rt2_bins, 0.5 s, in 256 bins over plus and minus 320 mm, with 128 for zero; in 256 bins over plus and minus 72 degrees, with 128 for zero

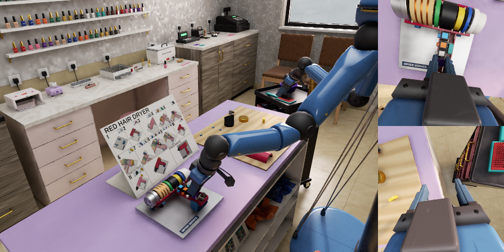R 533 -256 119, 50 -4 -87, -9 -100 0, 68. L 439 727 90, 40 0 -92, 0 -100 0, 19. Base. Camera -40 1313 730, 57 -68 -46, -78 -63 -4

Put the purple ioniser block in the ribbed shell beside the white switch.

0 128 128 128 128 128 128 71 128 128 125 128 128 128 255 128 128 128
